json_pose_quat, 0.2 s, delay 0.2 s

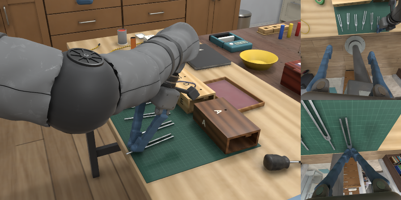R 463 -14 820, -38 -19 -90, 43 -90 0, 0. L 364 201 1124, 0 0 -100, 7 -100 0, 124. Camera 444 -571 1275, 8 85 -51, 99 -10 -1
{"right": {"position": [0.463, -0.014, 0.820], "rotation": [0.051, 0.951, 0.216, -0.213], "gripper": 0.000}, "left": {"position": [0.364, 0.201, 1.124], "rotation": [0.001, 0.999, 0.034, 0.000], "gripper": 0.124}}

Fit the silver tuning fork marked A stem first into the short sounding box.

{"right": {"position": [0.438, -0.023, 0.819], "rotation": [0.047, 0.952, 0.211, -0.218], "gripper": 0.015}}
